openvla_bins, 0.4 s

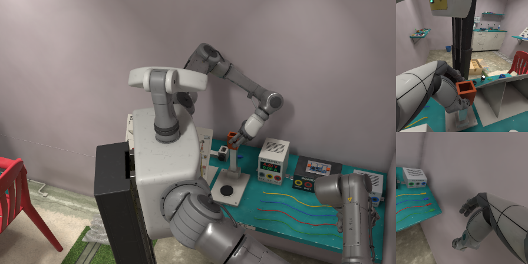R 484 291 1276, 7 78 62, 98 -15 8, 69, tips 12 8 134, 26 94 136, 7 94 135, -11 44 71. L 155 35 1753, -51 53 67, 33 -60 73, 28, tips 14 -25 134, 27 -69 136, 7 -70 135, -11 -46 60. Base. Camera 1362, -7 -78 -62

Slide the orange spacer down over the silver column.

128 128 128 128 128 128 171 128 128 128 128 128 128 128 128 128 128 128 128 131 161 153 128 128 128 31 128 128 128 128 128 128 128 128 128 128 128 128 128 128 128
